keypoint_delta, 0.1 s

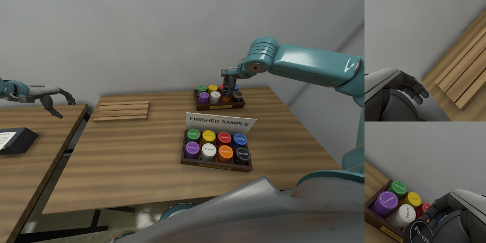R 203 343 452, 0 100 0, 6 0 100, 48, tips 15 15 124, 21 78 125, 4 79 125. L -500 372 368, 0 100 0, -4 0 -100, 65, tips 15 -7 125, 22 -87 125, 4 -86 125. Base. Head -20 51. Camera 516, 0 78 62, 100 0 0

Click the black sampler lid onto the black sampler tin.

R529505526492500518508500485t501510499i500493499m500497499 L500500500500500495501500504t500500500m500500500
